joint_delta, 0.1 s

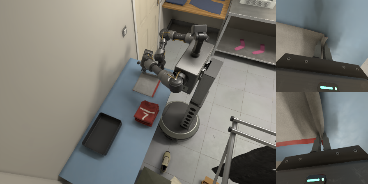R joints 79 7 -120 111 -55 -20 0, 345 -46 19, -5 14 -99, 14 -98 -14, 9. L joints 80 -18 -124 53 -66 3 -6, 535 -19 19, 9 15 -98, 15 -98 -14, 8. Torso joints 828. Base. Camera -134 973 1573, 33 -41 -85, -84 -54 -6

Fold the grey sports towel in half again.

R498498499493501504496497 L496500496493503502495496 B500500500
